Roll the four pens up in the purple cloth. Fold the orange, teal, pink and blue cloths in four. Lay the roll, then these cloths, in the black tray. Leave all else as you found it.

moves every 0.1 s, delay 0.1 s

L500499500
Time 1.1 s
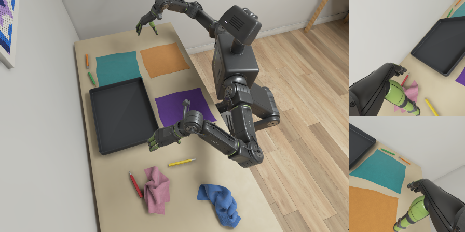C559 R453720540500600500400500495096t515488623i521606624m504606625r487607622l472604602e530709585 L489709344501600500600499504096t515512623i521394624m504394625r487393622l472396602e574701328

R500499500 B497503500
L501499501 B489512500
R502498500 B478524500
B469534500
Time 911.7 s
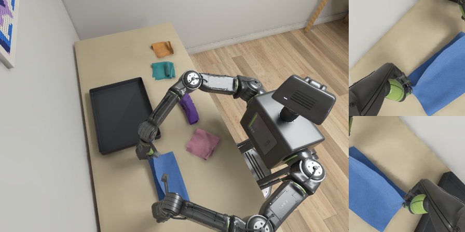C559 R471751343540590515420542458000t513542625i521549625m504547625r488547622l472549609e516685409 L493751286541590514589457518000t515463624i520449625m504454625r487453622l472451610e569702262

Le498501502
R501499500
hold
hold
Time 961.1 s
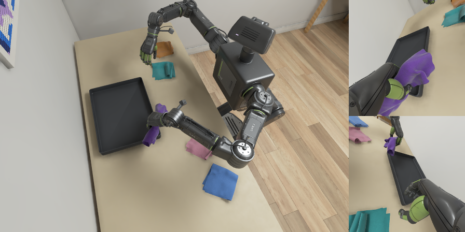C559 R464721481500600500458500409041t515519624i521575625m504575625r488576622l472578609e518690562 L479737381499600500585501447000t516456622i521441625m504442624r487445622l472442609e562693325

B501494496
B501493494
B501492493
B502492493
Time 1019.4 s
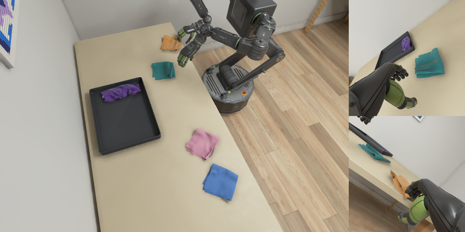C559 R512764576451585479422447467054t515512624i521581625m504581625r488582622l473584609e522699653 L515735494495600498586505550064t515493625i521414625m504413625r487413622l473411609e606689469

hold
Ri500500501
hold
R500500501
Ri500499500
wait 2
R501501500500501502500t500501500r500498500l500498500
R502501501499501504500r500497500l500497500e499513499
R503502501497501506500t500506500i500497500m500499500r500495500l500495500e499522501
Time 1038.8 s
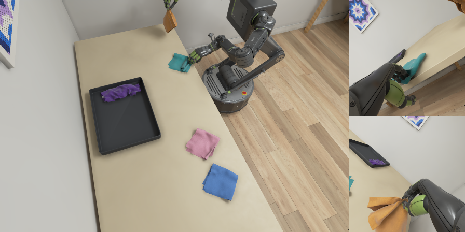C559 R487707589466591477424459449000t516542623i521557625m504555625r488551622l473553609e535695686 L532764525455587482581549533055t515487625i521417625m504417625r488421622l472419609e595708473

L504503501496501509500t500499500i500501500m500501500r500499500l500499500
L504503501496501509500t500501500i500503500m500503500r500499500l500498500e500516502
L504503501496500510500t500499500i500501500m500501500r500502500l500502500e503523501
L504503501497500510500t500495500i500503500m500501500r500503500l500503500e507525499
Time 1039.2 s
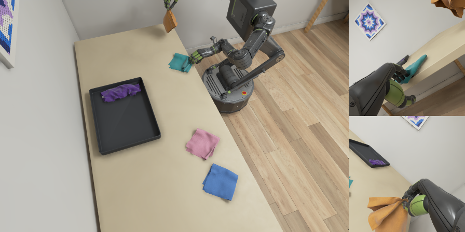C559 R487707589466591477424459449000t516542623i521557625m504555625r488551622l473553609e535695686 L533765526443579478574561528053t515486625i521418625m504418625r488420622l472418609e594713474

L503503500497501509500t500499500i500504500m500502500r500501500l500501500e509524500
L503502500496501509500t500496500i500503500m500502500r500503500l500503500e509522500
L503502500496501509500t500501500i500504500m500503500r500499500l500499500e510522501
L502503500496501510500t500496500i500502500m500501500r500502500l500502500e510521501
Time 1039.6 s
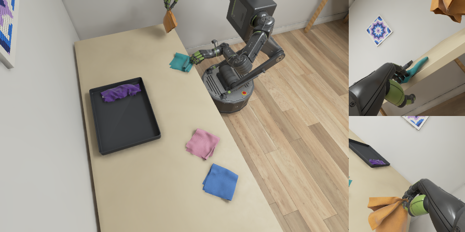C559 R487707589466591477424459449000t516542623i521557625m504555625r488551622l473553609e535696686 L533766526432569475565572524049t515484625i521419625m504420625r488422622l472420609e597724474

L502503500496501509500t500501500i500503500m500503500r500499500l500499500e510519501
L502502499497500507500t500496500i500502500m500501500r500503500l500503500e509516501
R501499500 L502501499498500506500t500502500i500504500m500503500r500499500l500499500
hold
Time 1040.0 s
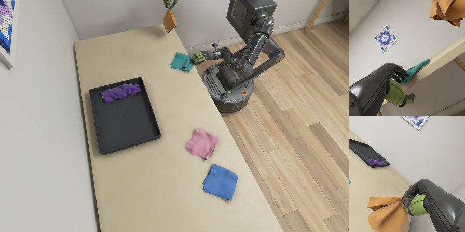C559 R487707589466591477424459449000t516542623i521557625m504555625r488551622l473553609e535695686 L534767526424558472555581520047t515482625i521420626m504421626r488423622l473421609e601732475

Li500504500m500503500
Lm500503500
Li500504500
Lt500499500i500502500r500504500l500503500e503502499
L500499500t500494499i500504499m500502499r500506500l500506500
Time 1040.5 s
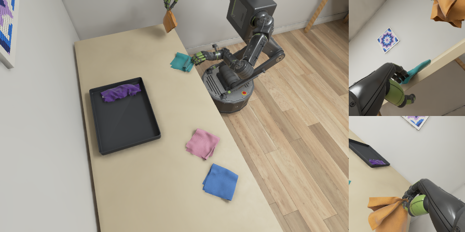C559 R487707589466591477424459449000t516542623i521557625m504555625r488551622l473553609e535695686 L534767526422556472552583519047t515483625i521422626m504422626r488422622l473420609e602733475

L499498499t500495500i500506500m500506500r500504500l500504500e505504499
Lt500495499i500504499m500503499r500503500l500504500
L500498499t500497500i500504500m500504500r500503500
L499497499i500506500m500505500l500502500
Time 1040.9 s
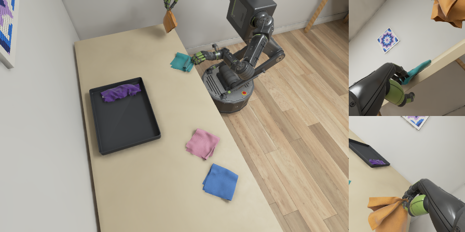C559 R487707589466591477424459449000t516542623i521557625m504555625r488551622l473553609e535696686 L534766526422556472552583519039t515479624i521424626m504425626r488427622l473425609e603734475

Lt500497500i500505500r500504500l500504500
L499497500t500497500i500505500m500505500
L499497499t500499500i500502500m500501500r500504500l500504500
L499497499t500494499i500505499m500503499l500503500
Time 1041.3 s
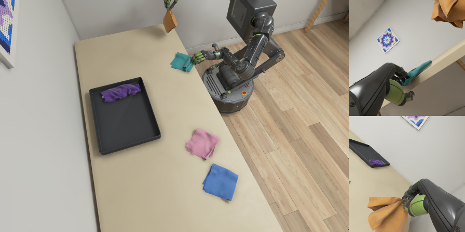C559 R487707589466591477424459449000t516542623i521557625m504555625r488551622l473553609e535696686 L533766525422556472552583519032t515475624i521428626m504429626r488432622l473429609e603733474

L499497500t500497501i500506500m500506500r500505500l500505500
L499497500m500505500
L500497500t500498500i500505500m500505500r500505500l500505500
L500497499t500495500i500506500m500506500
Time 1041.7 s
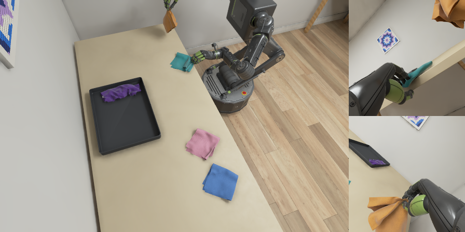C559 R487707589466591477424459449000t516542623i521557625m504555625r488551622l473553609e535696686 L532765525422556472552583519024t515472625i521433626m504433626r488436622l472434609e603733474

L500497499t500494500i500507500r500505500l500505500
L500497500i500507500m500506500
L500498500t500499499i500503499m500502499r500505500l500505500
Lt500492498i499507498m500504499r500505500l500505500
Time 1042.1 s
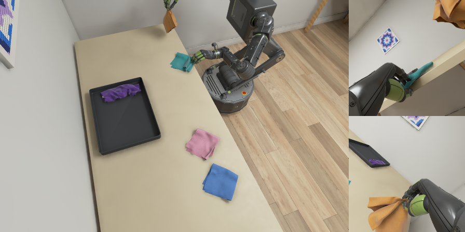C559 R487707589466591477424459449000t516542623i521557625m504555625r488551622l473553609e535696686 L532763525422556472553583519014t515467625i521438626m504438626r488442622l472440609e603732474

L500499500t501485495i499510497m500506498
Lt501483495i499511497m500506498
hold
Li500511496m500505498l500501500
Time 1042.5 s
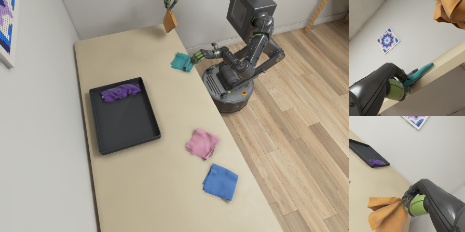C559 R487707589466591477424459449000t516542623i521557625m504555625r488551622l473553609e535696686 L532763525422556472552583519003t515459623i521440626m504441625r488446622l472444609e603732474

Lt502489496m500506498r500502499
Li499512496l500501500
hold
Li499512496l500501500
Lm501506498r500501500
hold
Lt502488495
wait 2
L502499500
L502496500
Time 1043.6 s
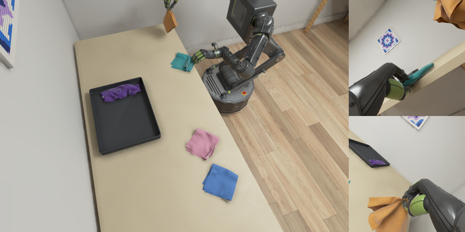C559 R487707589466591477424459449000t516542623i521557625m504555625r488551622l473553609e535696686 L532763525422555472552583519002t515458623i521440626m504441626r487447622l472446609e603732474

L502492500500500499500
L502488500500500498500r500501500
L501485500501500498500
L501484500501500498500e499489497
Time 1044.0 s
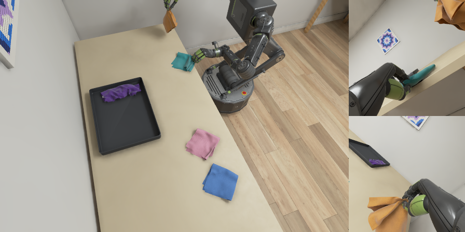C559 R487707589466591477424459449000t516542623i521557625m504555625r488551622l473553609e535696686 L532760525423557472554582519000t515457622i521442626m504443625r487448622l472446609e604731473

L500482500501500498500e498487497
R501499500 L498480499501500497500
R501498499500499500500 L496479498502501496500
R501498498 L494478497502501496500
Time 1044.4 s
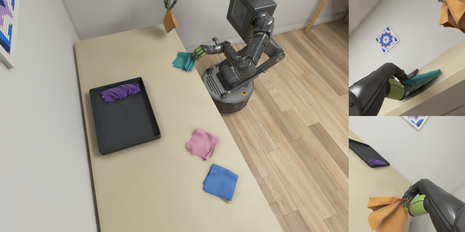C559 R487707589466591477424459449000t516542623i521557625m504555625r488551622l473553609e535695686 L531752525426561473558579521000t515458622i521442626m504443625r487449622l472446609e604724471

R500497498500499500500 L492478496502501496500
R500497498500499500500 L491478495502501495500
R500497498 L491478495502501495500e502479495
R501497497500498500500 L491478496502501495500e501477495
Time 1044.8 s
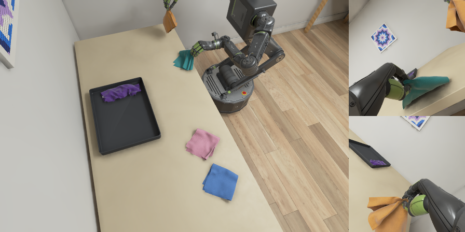C559 R487707588467592477425460448000t516542623i521557625m504555625r488551622l473553609e534695686 L528744523429566476563575522000t515458622i521442626m504443625r487449622l472446609e605719469

R501497497 L490478495502502495500
R500497497500498501500 L490478495502502494500
R500497495500498501500 L490478494502502494500
R500497495500498500500 L489478494502502494500
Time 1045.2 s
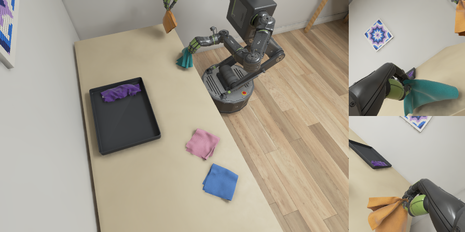C559 R487706587467591476426459446000t516542623i521557625m504555625r488551622l473553609e534695685 L524735521435573479569568522000t515458622i521442626m504443625r487449622l472446609e606710468

R499496494500497500500 L488478493502503494500
R499496493499496501500 L488477493502503494500
R499497492499496501500 L489477493502504494500
R499497492499496501500 L490477493502504494500e506480499
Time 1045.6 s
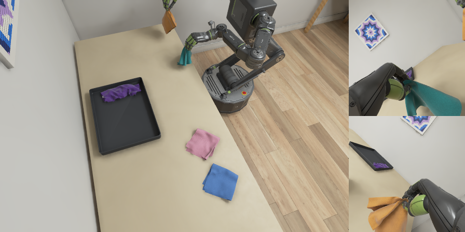C559 R486705584468591474429459443000t516542623i521557625m504555625r488551622l473553609e533695683 L518727519441579484577561521000t515458622i521442626m504443625r487449622l472446609e608702467

R499497492499496500500e498497496 L491476493502504494500e505481500
R499497492500496500500 L493476493501505494500
R499496492500496501500 L494475493501505495500
R499497491499496501500 L496476492501505495500
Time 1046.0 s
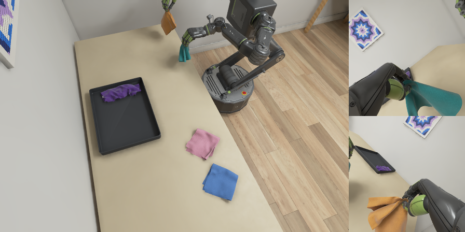C559 R485704580469591472433458439000t516542623i521557625m504555625r488551622l473553609e532694681 L514717516448585489583553517000t515458622i521442625m504443625r487449622l472446609e610695466

R498497491499496501500 L497475492501506495500
R498497491499496501500 L498476492501506496500
R498498493499497501500 L500480494501505497500
R499498495499498500500 L501486496500503498500
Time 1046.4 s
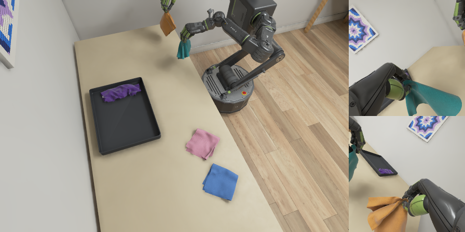C559 R484703575470590469437456435000t516542623i521557625m504555625r488551622l473553609e530694678 L512706512455589495589545510000t515458623i521442625m504443625r487449622l472446609e613690466

R500498498500499500500 L501492498500502499500
hold
R501499500
hold
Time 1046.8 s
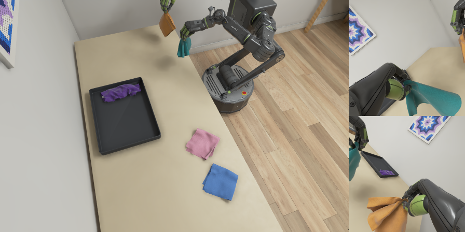C559 R483703574470590468438456434000t516542623i521557625m504555625r488551622l473553609e530694678 L513704511456590497590544507000t515458623i521442625m504443625r487449622l472446609e613689466

hold
hold
R501499502
hold
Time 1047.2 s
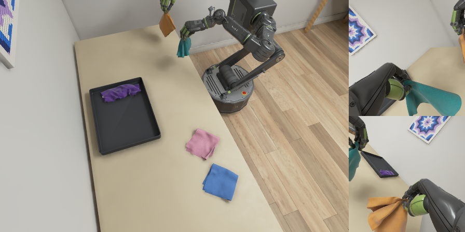C559 R483703574470590468438456434000t516542623i521557625m504555625r488551622l473553609e530694677 L513704511456590497590544508000t515458623i521442625m504443625r487449622l472446609e613689466

L501499501
hold
hold
hold
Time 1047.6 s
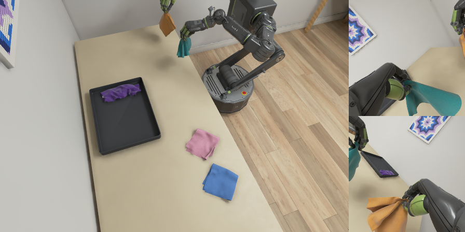C559 R483703574470590468438456435000t516542623i521557625m504555625r488551622l473553609e530694678 L513704511456590497590544508000t515458623i521442625m504443625r487449622l472446609e613689466

hold
hold
hold
hold
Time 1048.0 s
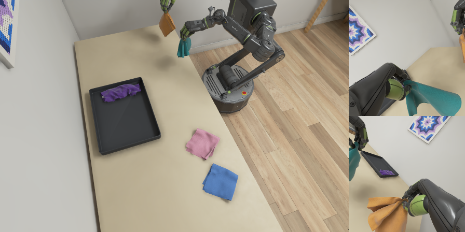C559 R483703574470590468438456435000t516542623i521557625m504555625r488551622l473553609e530694678 L513704511456590497590544508000t515458623i521442625m504443625r487449622l472446609e613689466

hold
hold
hold
hold
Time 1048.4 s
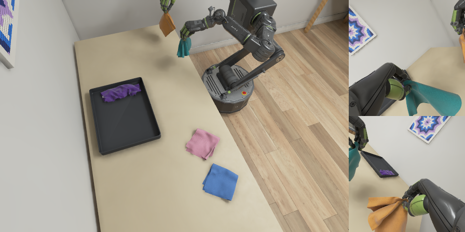C559 R483703574470590468438456435000t516542623i521557625m504555625r488551622l473553609e530694678 L513704511456590497590544508000t515458623i521442625m504443625r487449622l472446609e613689466

hold
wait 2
B502503500
B506509501
R500500499 B511516501
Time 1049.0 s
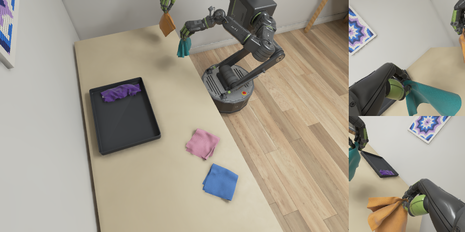C559 R483703574470590468438456435000t516542623i521557625m504555625r488551622l473553609e530694677 L513704511456590496589544507000t515458623i521442625m504443625r487449622l472446609e613689466

B516523500
B520529500
B523535500
B527539501
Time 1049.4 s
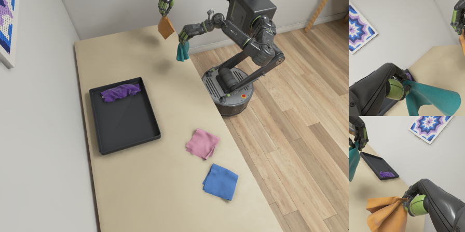C559 R480703561470590468438456434000t516542623i521557625m504555625r488551622l473553609e526695661 L509704498456590496590544508000t515458623i521442625m504443625r487449622l472446609e609689450

B530544501
B533548501
B535551500
B537554501
